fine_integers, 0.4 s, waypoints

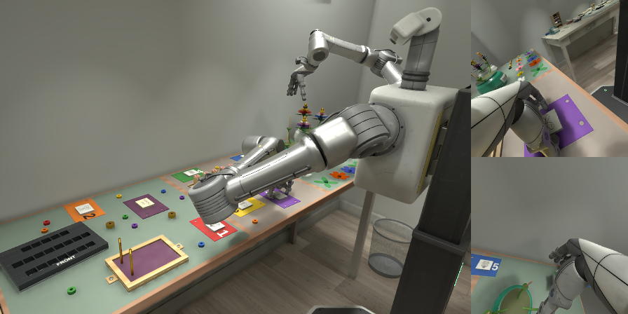R 602 -306 317, 0 0 -100, 87 -49 0, 104, tips 9 -10 133, 25 112 135, 7 113 135, -11 113 131. L 398 55 9, -14 2 -99, 13 99 1, 34, tips 14 -16 125, 16 -86 126, 6 -47 80, -11 -44 72. Base. Camera -181 966 569, 62 -69 -36, -73 -68 5
60227,-30574,31710,27063,15918,62,10370,876,-995,13308,2489,11223,13492,653,11267,13535,-1138,11307,13135,39765,5523,880,-1976,-29973,-225,3424,1377,-1606,12492,1649,-8567,12599,646,-4733,8016,-1065,-4369,7151,0,0,0

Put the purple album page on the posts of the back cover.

60182,-30575,31754,27061,15915,71,10370,877,-993,13308,2491,11221,13493,655,11266,13535,-1140,11305,13136,39738,5522,869,-1984,-29972,-191,2776,1476,-2107,12196,1649,-8067,12299,646,-4746,8070,-1063,-4366,7197,-12,16,0
